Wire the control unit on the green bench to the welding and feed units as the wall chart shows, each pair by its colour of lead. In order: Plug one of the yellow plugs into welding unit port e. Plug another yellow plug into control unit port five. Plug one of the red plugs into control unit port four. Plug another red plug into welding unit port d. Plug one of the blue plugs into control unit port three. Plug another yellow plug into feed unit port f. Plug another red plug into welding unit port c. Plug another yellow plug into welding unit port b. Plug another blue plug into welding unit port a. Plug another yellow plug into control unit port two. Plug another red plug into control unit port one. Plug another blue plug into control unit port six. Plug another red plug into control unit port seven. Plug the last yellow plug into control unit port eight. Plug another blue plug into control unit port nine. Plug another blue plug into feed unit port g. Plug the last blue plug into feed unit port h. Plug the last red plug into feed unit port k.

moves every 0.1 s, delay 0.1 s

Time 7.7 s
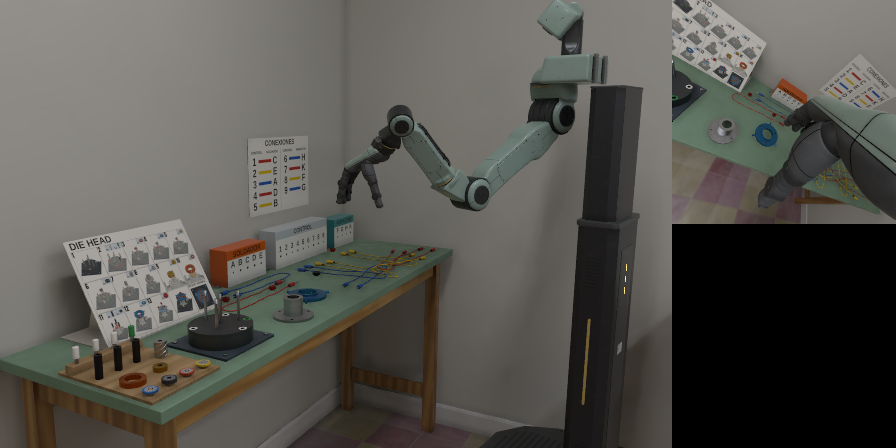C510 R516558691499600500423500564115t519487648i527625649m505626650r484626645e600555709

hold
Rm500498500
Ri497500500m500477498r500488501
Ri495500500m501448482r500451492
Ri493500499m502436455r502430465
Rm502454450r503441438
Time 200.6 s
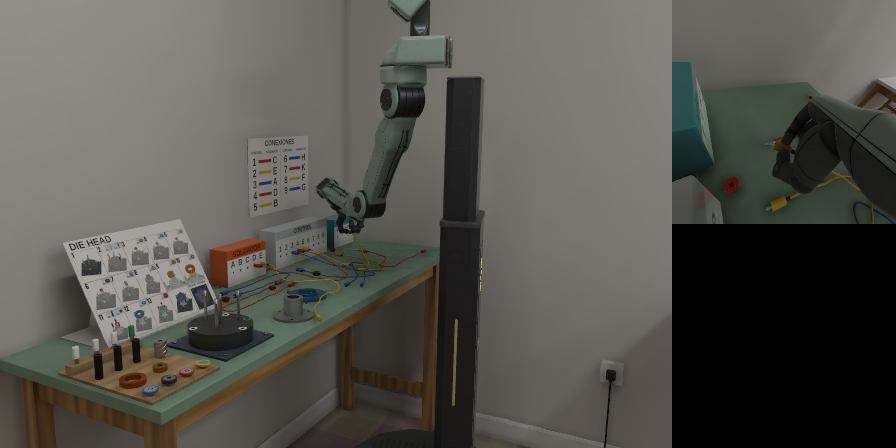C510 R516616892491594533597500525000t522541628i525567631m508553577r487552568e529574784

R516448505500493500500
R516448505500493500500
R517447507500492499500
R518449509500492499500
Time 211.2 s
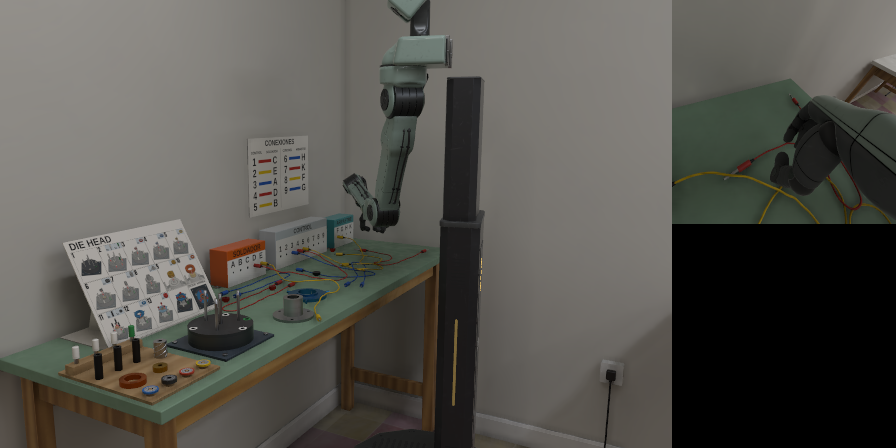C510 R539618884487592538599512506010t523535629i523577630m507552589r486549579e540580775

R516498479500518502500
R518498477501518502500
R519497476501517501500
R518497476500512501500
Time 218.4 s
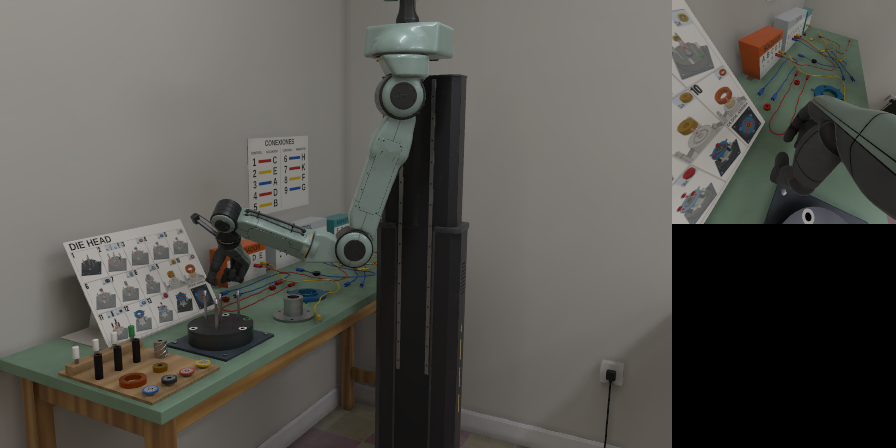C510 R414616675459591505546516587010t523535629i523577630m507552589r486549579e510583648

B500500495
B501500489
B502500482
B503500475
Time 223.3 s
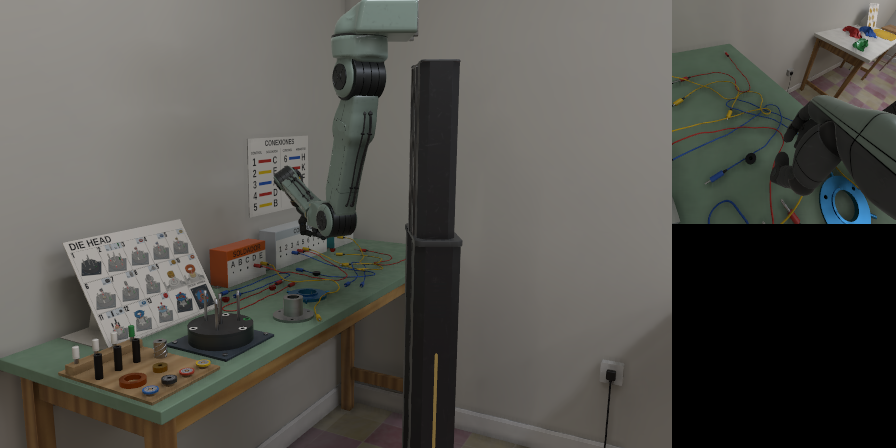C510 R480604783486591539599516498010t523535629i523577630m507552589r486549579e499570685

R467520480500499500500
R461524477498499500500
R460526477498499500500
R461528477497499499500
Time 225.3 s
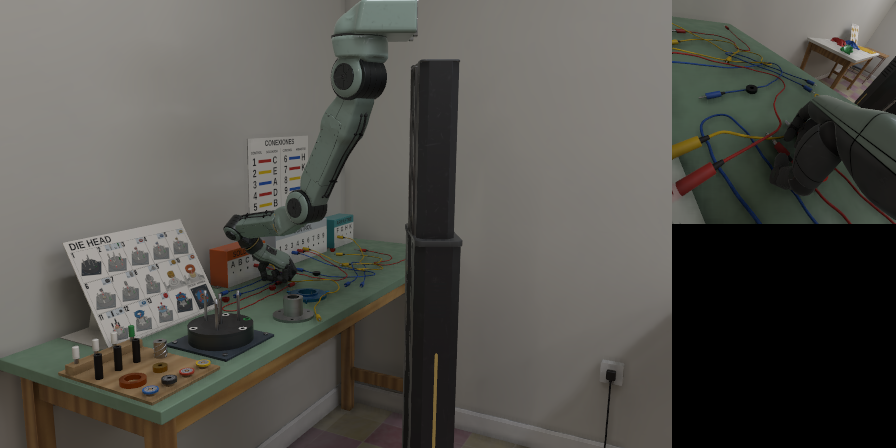C510 R449642771501594534600500496013t523534629i524579630m507552589r486549579e476561694

R500502499
Ri499501500
Rt500503500i500497501
Rt500505500i500496501
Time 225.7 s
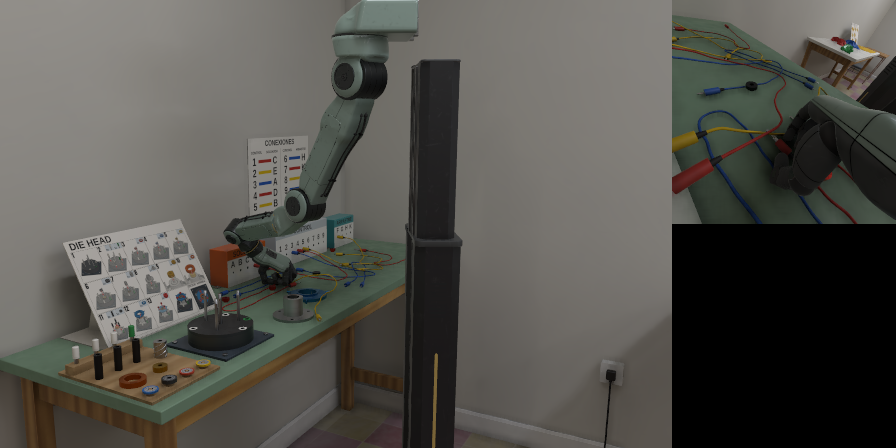C510 R449643771501594534600500496012t523534629i523578630m507552589r486549579e476561694

Ri501495500
Rt500503500i501495500
Ri501495500
Rt499502500i500495500
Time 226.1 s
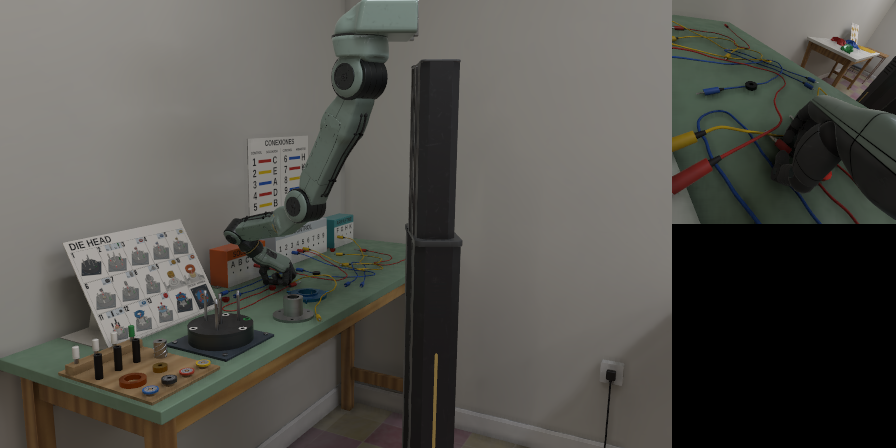C510 R449644770501594534600500496005t523539629i524572631m507552589r486549579e477561694

Rt500497499i500499499
Rt500502498i500496498m500500499r500500499
Rt501506497i501493497m501500496r500500496
Rt501510497i502491496
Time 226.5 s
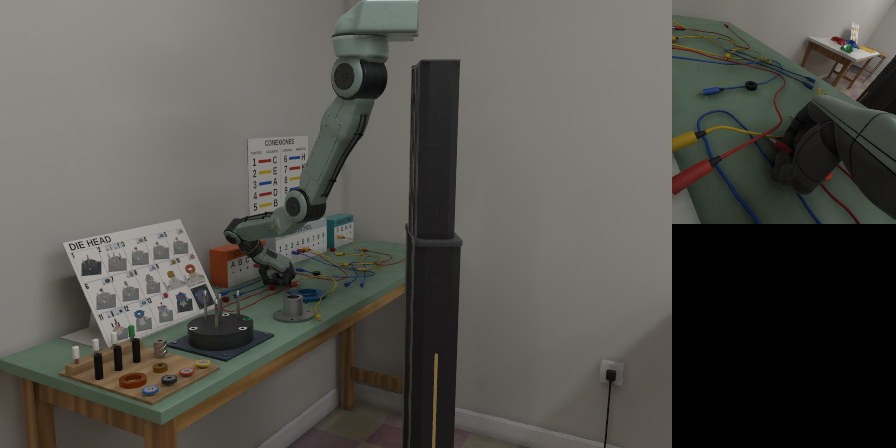C510 R449644770501594534600500496003t522538628i524569630m508552589r486549579e477561694

Rt501508497m500500496r500500496
Rt501508497i501492496m500500496r500500497
Rm500500496r500500497
Rm500500496r500501497
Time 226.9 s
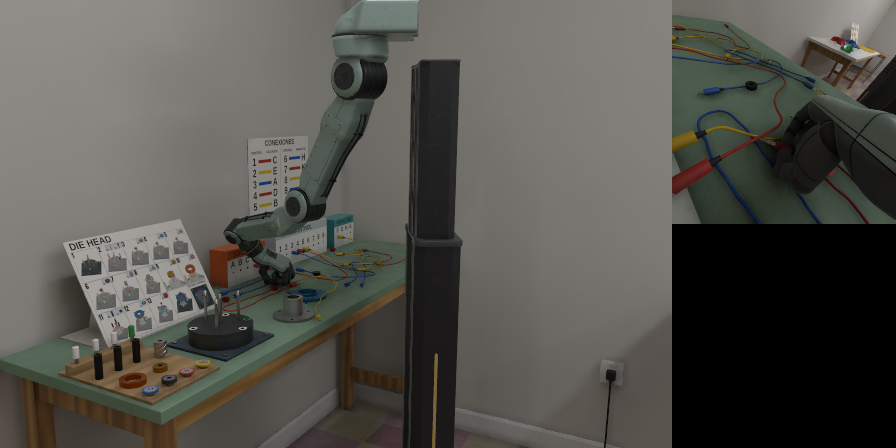C510 R449643771501594534600500496000t522541628i525567630m508552583r486549574e477561694

Rt501508497m500500496r500501497
R500499499497500500500
R500497496490500500500i502491496m500500497r500501497
R500495494484500501500
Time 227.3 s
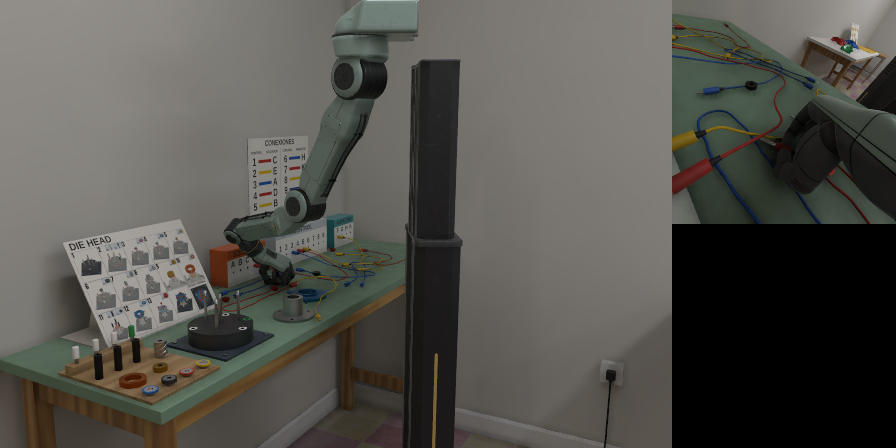C510 R449643770501595530600500496000t522541628i525567630m508553578r486550570e476560695

R500494492481500501500m500501498r500501498
R499493492480500501500
R500493492481500501500
R499492491484500501500
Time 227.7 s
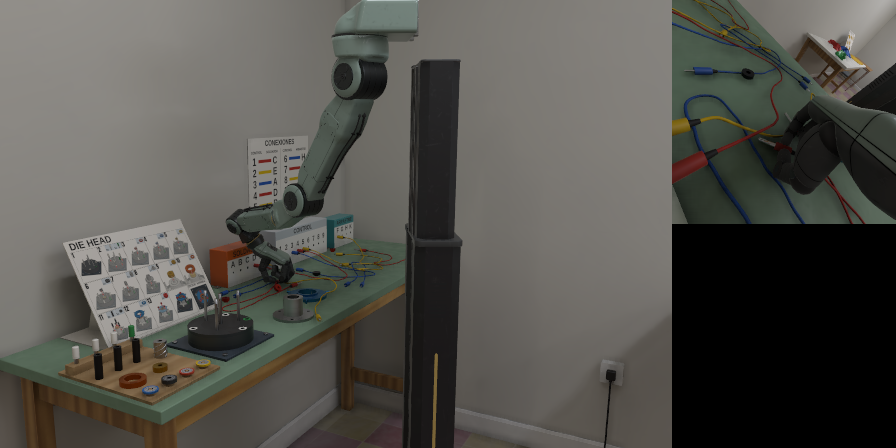C510 R448641765499600503600501496000t521541628i525567631m508553576r486551568e474556702

R499488489491500501500
R500483489
R500480490
R499481493
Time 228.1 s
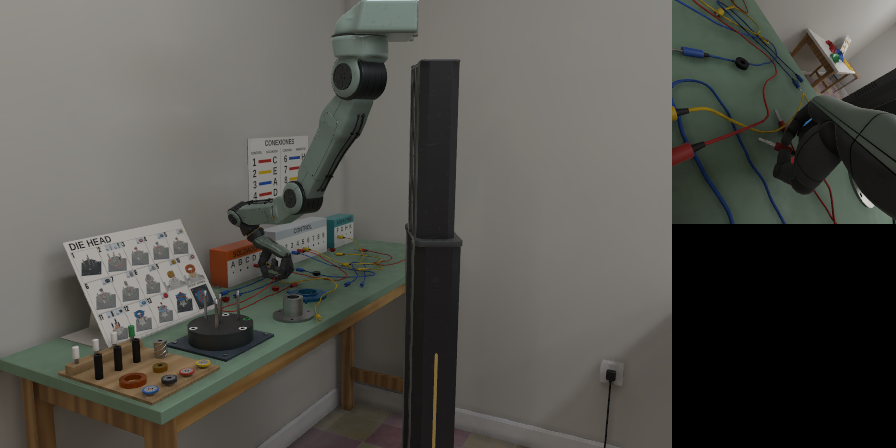C510 R448635760498600491600501496000t521541628i525567631m508554576r486551568e476558700

R500490497
hold
R500501501
hold
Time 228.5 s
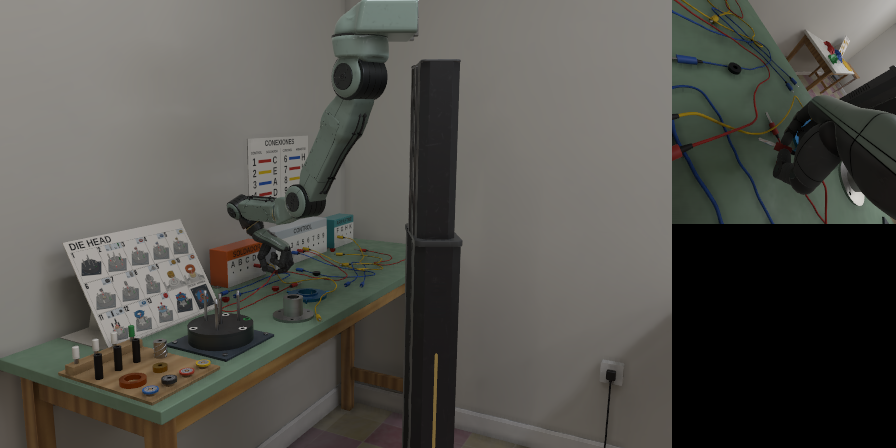C510 R448631759498600491600501496000t521541628i525567631m508554576r486551568e476559699

hold
R501497499504498504500
R501495498508495508500
R503495497511493510500
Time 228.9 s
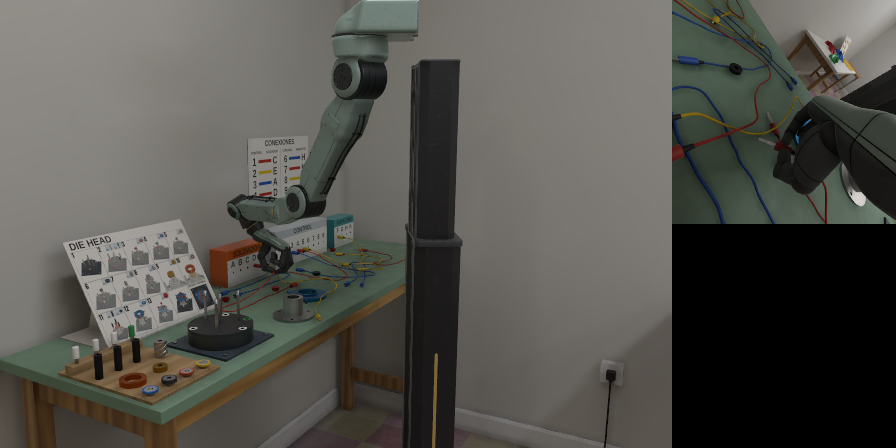C510 R448630759494600495600506499000t521541628i525567631m508554576r486551568e481562695

R503495497512493511500
R503497498512493512500
R502498498512493512500
R502498498512492511500
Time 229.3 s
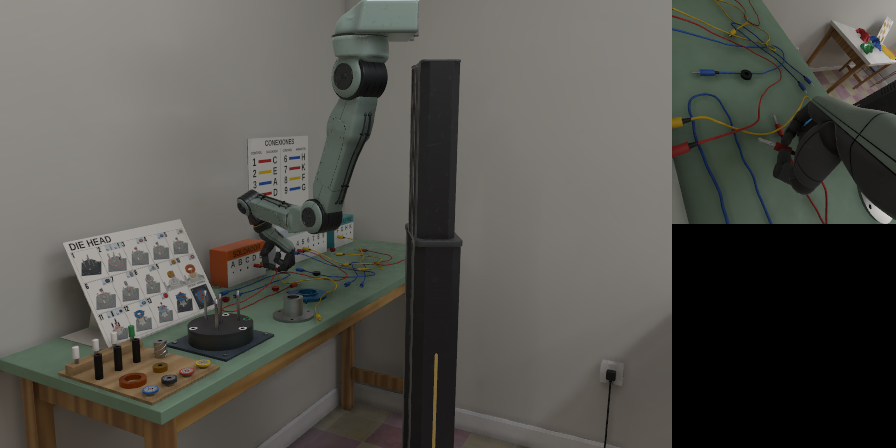C510 R448628759477597511597522512000t521541628i525567631m508554576r486551568e493570681

R502498498512492511500
R502498498512492512500
R503497499512492512500
R503496499512492511500
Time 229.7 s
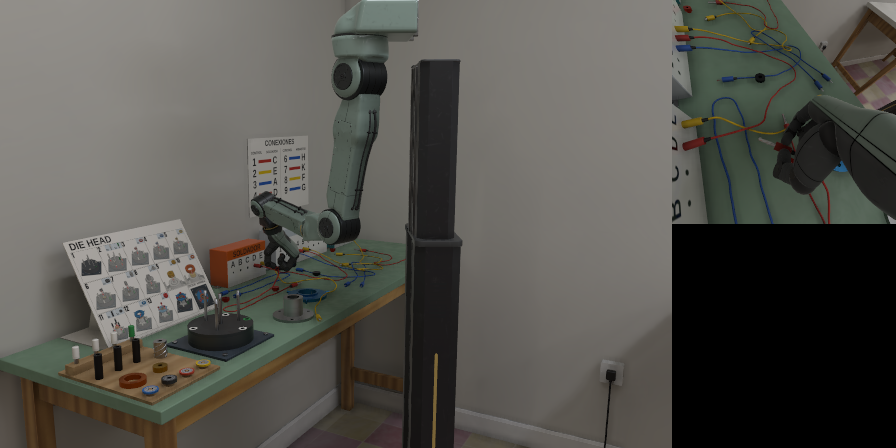C510 R448627759458588524589534529000t521541628i525567631m508554576r486551568e506574669

R502496499512491510500
R501493500506493502500
R499489501499496492500
R497488501498496486500
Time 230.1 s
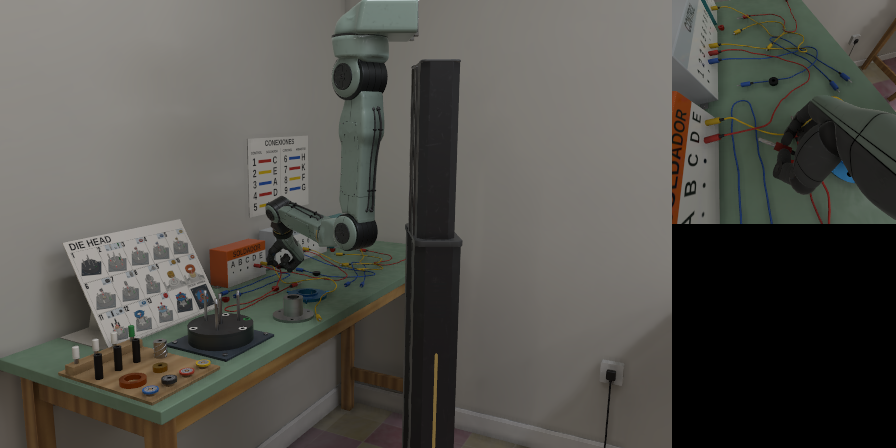C510 R449623759449581528583536543000t521541628i525567631m508554576r486551568e510575664

R497492501502494484500
R498494500505491485500
R498494499507490486500
R499494499508490488500
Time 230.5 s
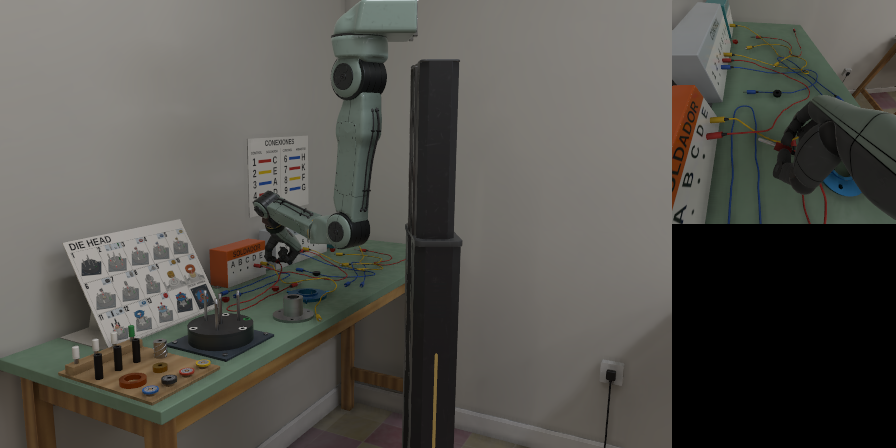C510 R448620759466590527583515553000t521541628i525567631m508554576r486551568e507574666

R499495499508489489500
R499496500508488489500
R499496500508487490500
R500495499508487492500
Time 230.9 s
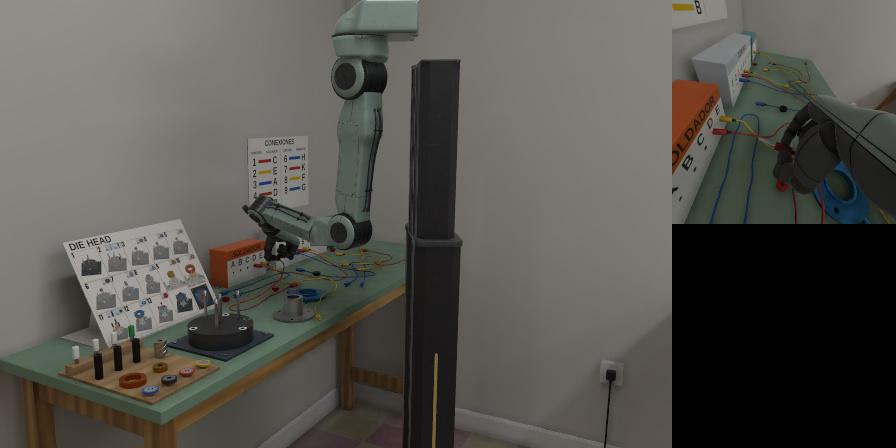C510 R448618759477591534573494568000t521541628i525567631m508554576r486551568e510575663

R501495499509487493500
R501495499509486493500
R500495499509485494500
R500494500509485495500
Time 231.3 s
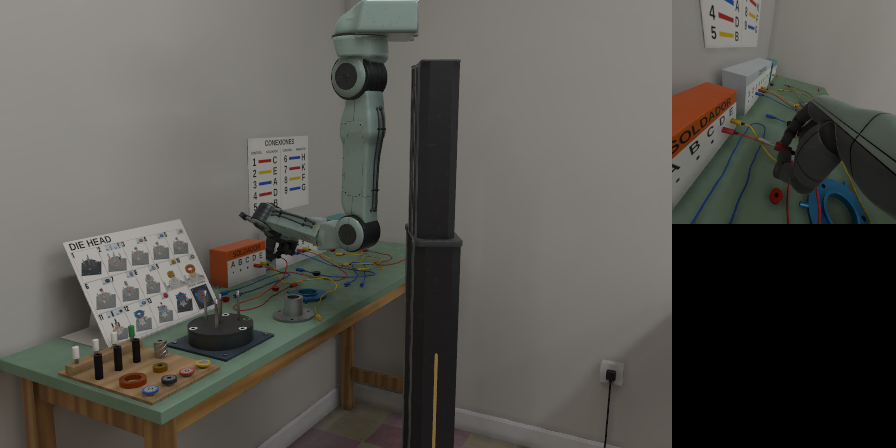C510 R449615759480589541556477580000t521541628i525567631m508554576r486551568e517575658

R501494501509485496500
R501491501505491496500
R501487502500500494500
R501483506498506493500
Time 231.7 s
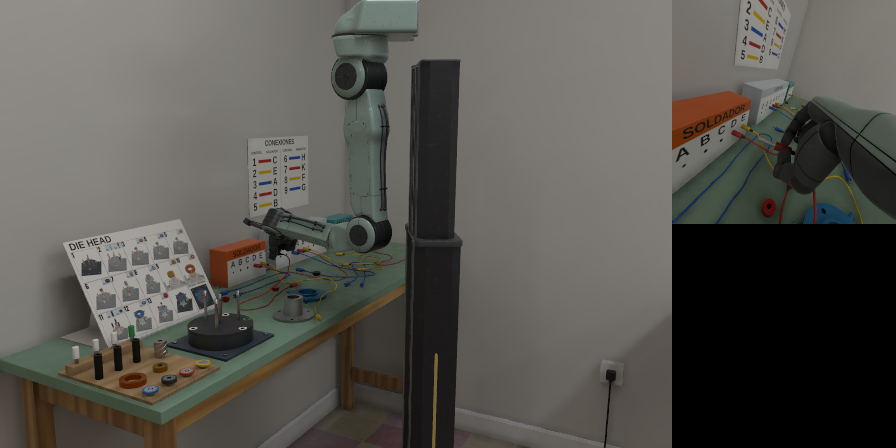C510 R449612760479587545540465585000t521541628i525567631m508554576r486551568e520574655

R501481509497508494500
R501486506497506496500
hold
hold
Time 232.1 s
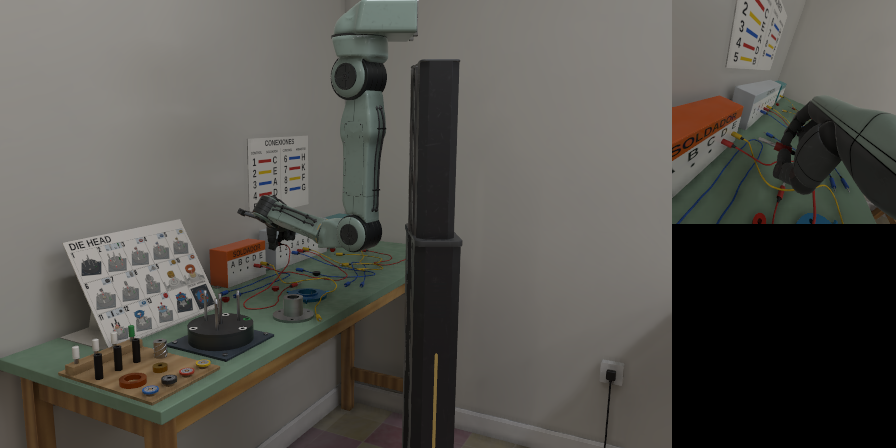C510 R450605762490590543545465582000t521541628i525567631m508554576r486551568e514575659

hold
R500500500
hold
R493498495
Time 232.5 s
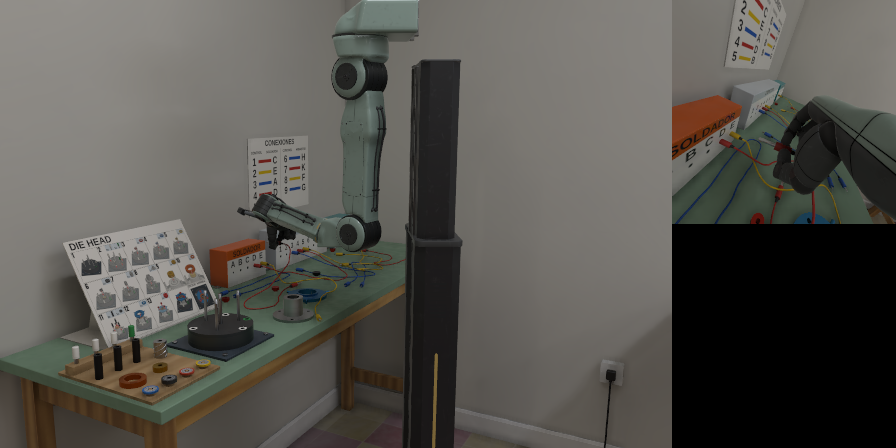C510 R450605762490590543545465582000t521541628i525567631m508554576r486551568e514575659

R483494486
R471491479
R461490475
R453492476
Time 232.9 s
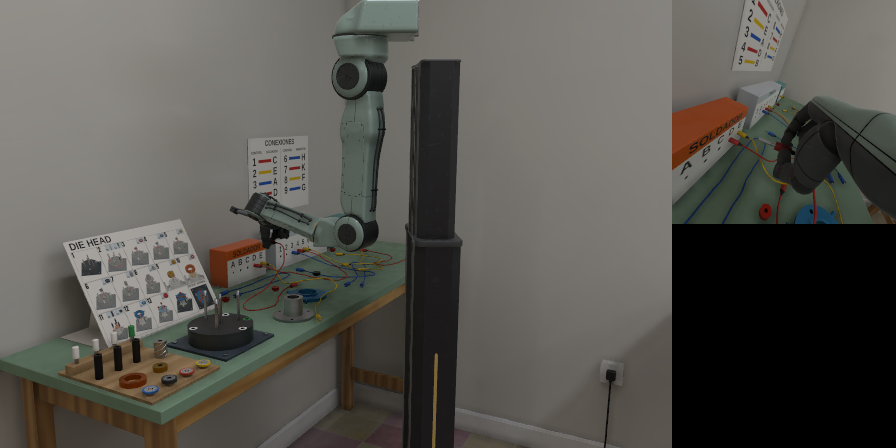C510 R441602755490589544545465582000t521541628i525567631m508554576r486551568e509575662

R449495481499500500500
R463506496
R487522515
R511531527
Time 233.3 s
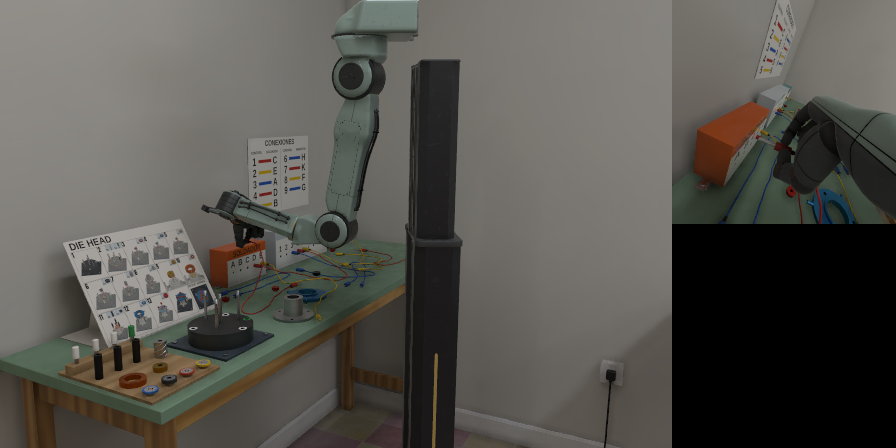C510 R423604750491590543545465582000t521541628i525567631m508553576r486551568e498573667

R526530531
R532530531
R531531530
R524531527
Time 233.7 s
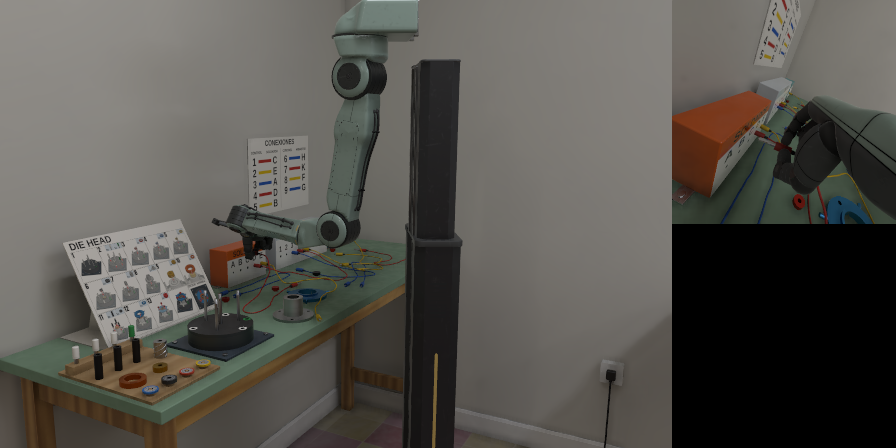C510 R434617764490590542545466583000t521541628i525567631m508553576r486551568e503574667

R516529524
R506525519
R497520513
R494512506
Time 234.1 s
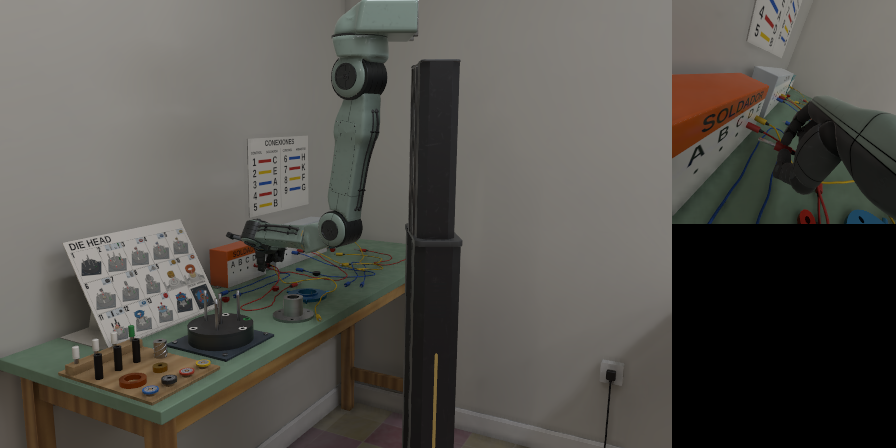C510 R438629773490590543545466583000t521541628i525567631m508553576r486551568e500573670

R497504502
hold
hold
hold
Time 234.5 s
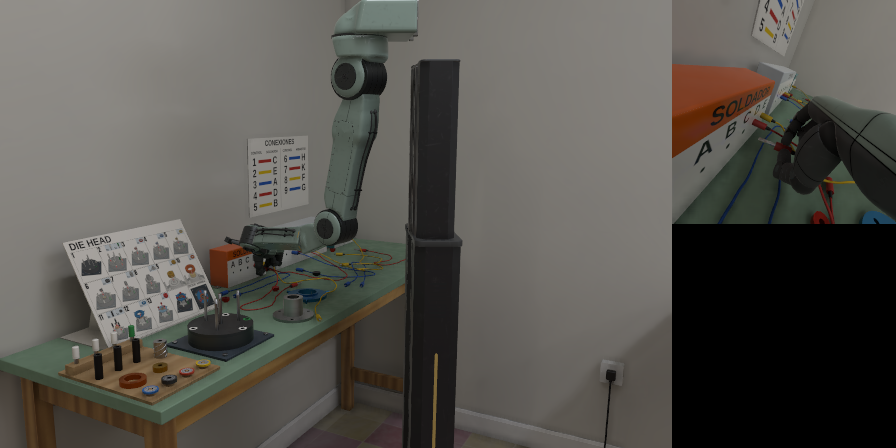C510 R437631774490590543545466582000t521541628i525567631m508553576r486551568e499573671

hold
R499501501
R492502504501500501500
R486503507501499502500
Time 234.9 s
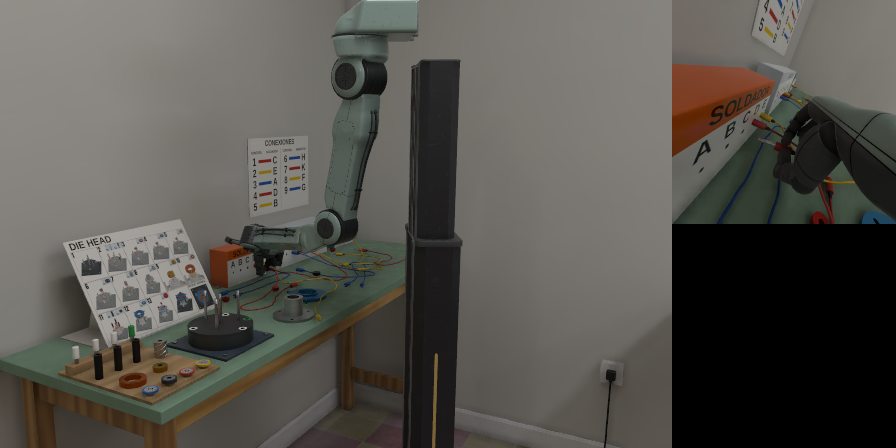C510 R437632775490590543545466582000t521541628i525567631m508553576r486551568e498573672

R486502508501499502500
R490501506
R493500504500500501500
R496499503
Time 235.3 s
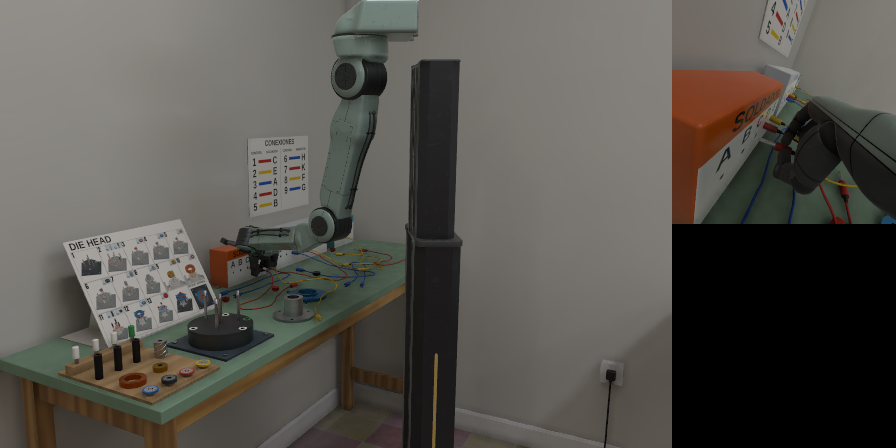C510 R431633778488589544545466582000t521541628i525567631m508553576r486551568e494571675

R497499502
R496500502
hold
hold
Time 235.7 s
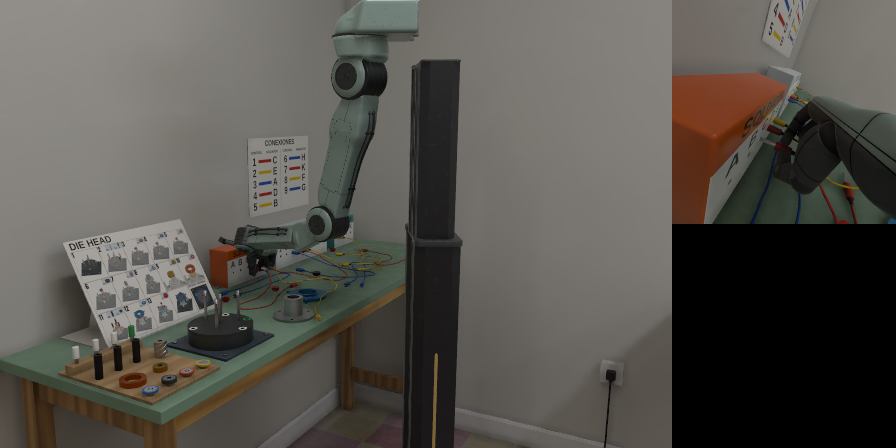C510 R430632779487589544546466582000t522541628i525567631m508553576r486551568e493571676

hold
R497499502t502511495i501488494
R493499504t503519490i503481488m500500501r500500501
R492500504t505525485i506476483
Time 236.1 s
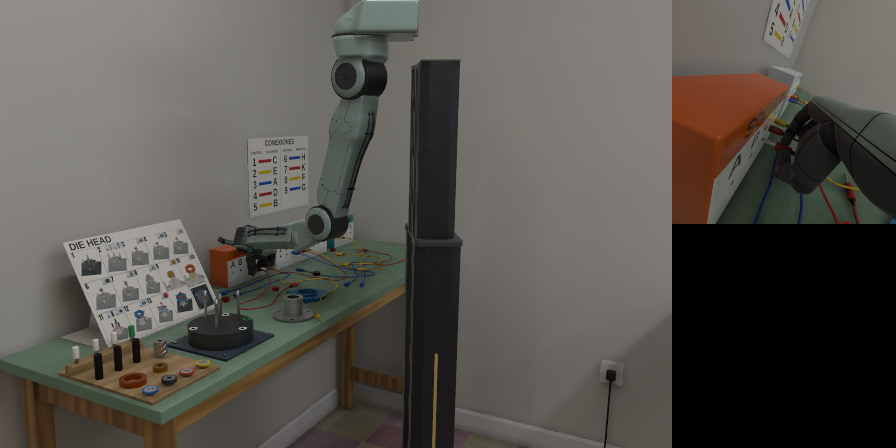C510 R429632779487589544546466582000t521541628i525567631m508553576r486551568e491570677

R492500504t505526485r500501500
R490499505i506475482m500501499
R489499506r500500499
R488500506r500500499
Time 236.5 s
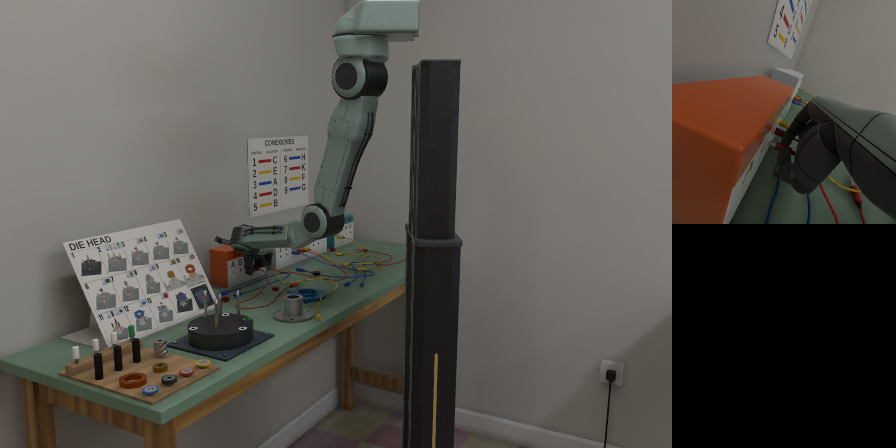C510 R426632780488589544546466582000t521542628i525567631m508554576r486552568e488569679

R487500506
R487499507
R488499506
R489499506
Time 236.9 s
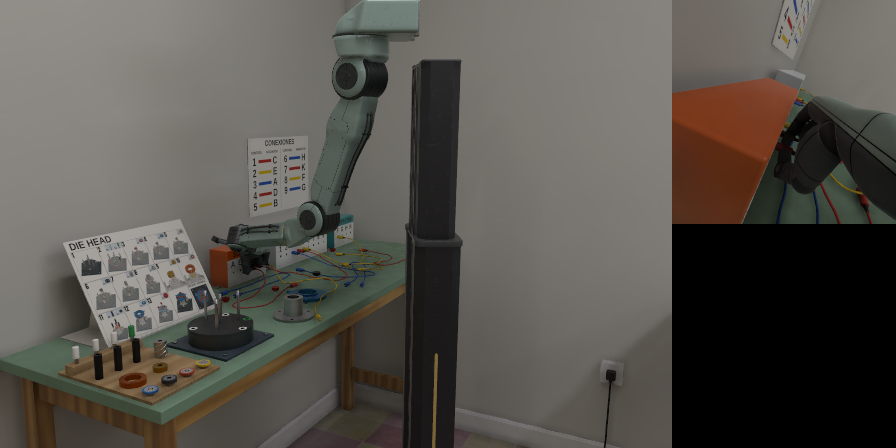C510 R424632782488589544546466582000t520542628i525567631m508554576r486552567e486568681

hold
hold
R494500503
R499500501
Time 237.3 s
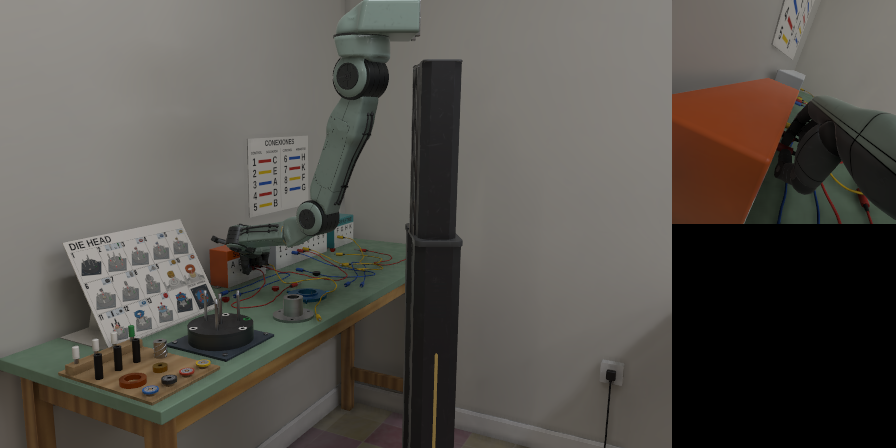C510 R424632782488589544546466582000t520542628i525567631m508554576r486552567e486568681

R502500500500499500500
R503500499
hold
R502501498
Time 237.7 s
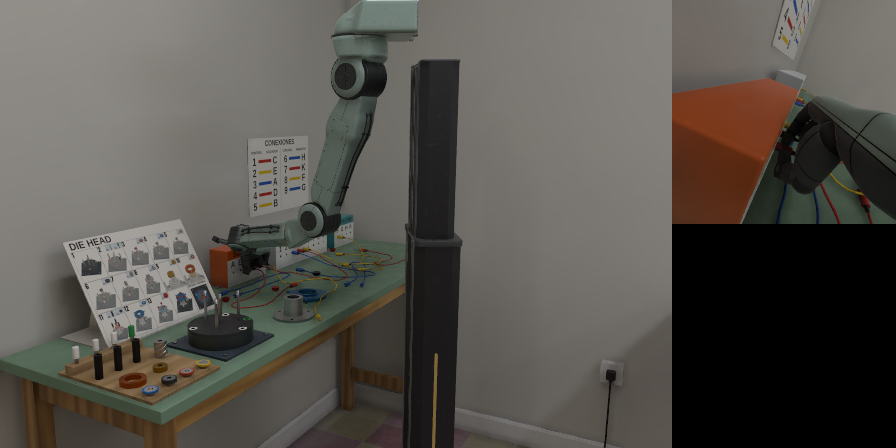C510 R424632782487589544545466582000t521542628i525567631m508554576r486552567e487569680

hold
hold
R501500500
R500500500t503520489i504480487
Rt501507497i501493497
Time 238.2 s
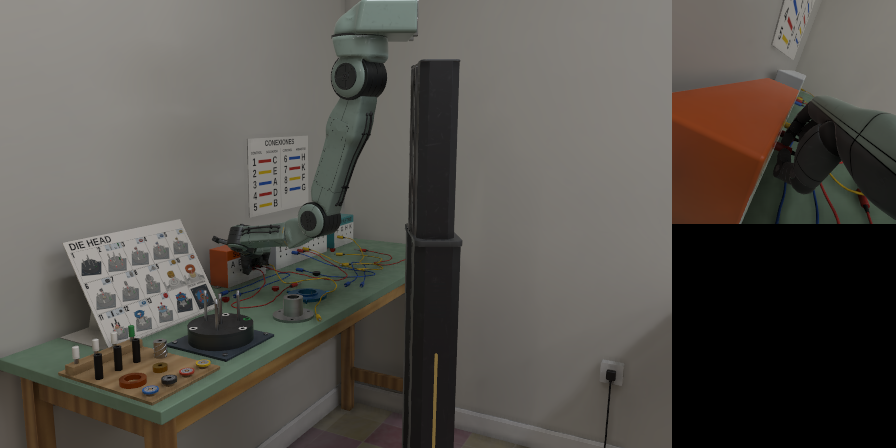C510 R424632782487589544545466582000t521542628i525567631m508554576r486552567e487569680

Rt500499500i499500500
R500501501i500501500
Rt500499500
Ri500501500
R500501500t500497500i499503500
